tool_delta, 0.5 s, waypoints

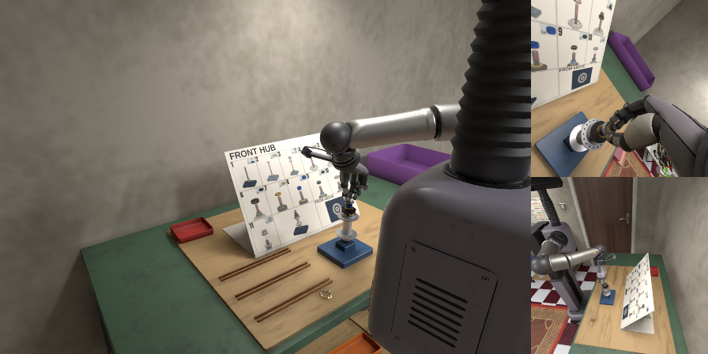R 215 365 782, 0 100 0, 73 0 68, 12, tips 12 27 104, 20 51 105, 5 51 105, -8 34 55. Base. Camera 549, 0 37 93, 100 1 0

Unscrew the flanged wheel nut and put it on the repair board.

R500500500501501451488t501507498i500496499m500496499r500500500 B500500500
